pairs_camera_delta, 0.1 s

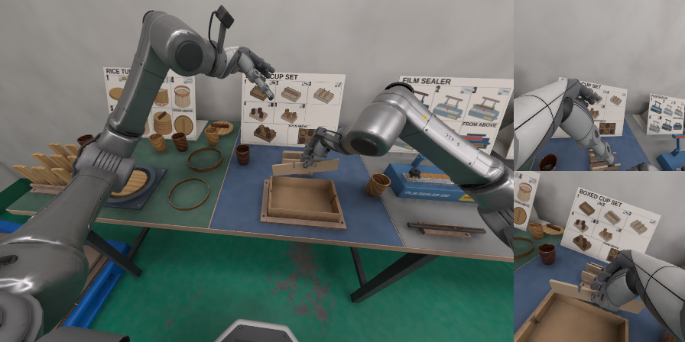R 153 -29 564, -32 62 72, 12 -72 68, 1, tips 17 40 134, 26 56 135, 7 57 135, -11 47 60. L 34 -237 485, 80 37 46, 1 77 -64, 104, tips 9 10 133, 25 -112 135, 7 -113 135, -11 -113 131. Base. Head 6 43. Camera 496, 0 -72 -69

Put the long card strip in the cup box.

R: position x=-4 y=+37 z=-23 rotation rx=-0.1 ry=-0.4 rz=+0.4 grip=-1 thumb thumb_x=+1 thumb_y=+12 thumb_z=-4 index index_x=-2 index_y=-6 index_z=-2 middle middle_x=-1 middle_y=-3 middle_z=-2 ring ring_x=+0 ring_y=-1 ring_z=+0 | L: position x=+0 y=+0 z=+0 rotation rx=+0.0 ry=-0.1 rz=+0.0 | base forward=+0 left=+0 turn_left=+0.0
